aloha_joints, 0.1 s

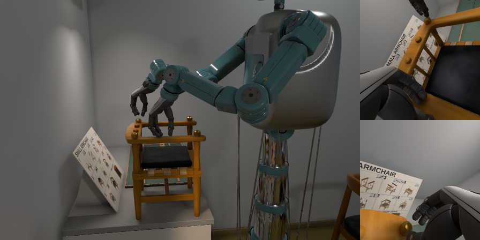R joints 48 2 -41 72 -7 -99 73, 569 -134 1131, 2 -2 -100, 74 -67 3, 21, tips 16 30 124, 23 65 125, 6 67 125. L joints 40 23 -43 97 38 -85 13, 468 121 1105, -18 10 -98, -84 51 21, 29, tips 15 -25 124, 24 -69 125, 7 -69 125. Torso joints 551. Base. Camera 494 1166 1387, -8 -97 -22, -100 8 -1
[0.689, 0.408, -0.744, 1.685, 0.671, -1.481, 0.225, 0.30, 0.015, -0.025, 0.124, 0.024, -0.069, 0.125, 0.007, -0.069, 0.125, 0.833, 0.043, -0.721, 1.263, -0.122, -1.725, 1.275, 0.22, 0.016, 0.030, 0.124, 0.023, 0.065, 0.125, 0.006, 0.067, 0.125, 0.551, 0.000, 0.000, 0.000]

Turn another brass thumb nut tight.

[0.684, 0.402, -0.759, 1.650, 0.668, -1.479, 0.215, 0.39, 0.015, -0.025, 0.124, 0.026, -0.085, 0.127, 0.007, -0.068, 0.125, 0.773, 0.127, -0.730, 1.476, -0.059, -1.752, 1.143, 0.29, 0.015, 0.026, 0.124, 0.024, 0.069, 0.125, 0.006, 0.069, 0.126, 0.551, 0.000, 0.000, 0.000]
